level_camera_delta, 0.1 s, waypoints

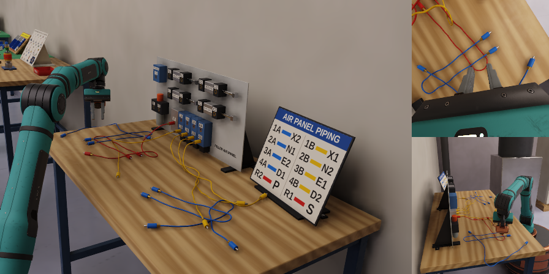R -450 522 1739, 9 91 -40, -97 -1 -23, 28. Base. Camera 617, 2 32 95, 100 -5 0

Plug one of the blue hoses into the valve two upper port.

R600489512492452496500 B500500500
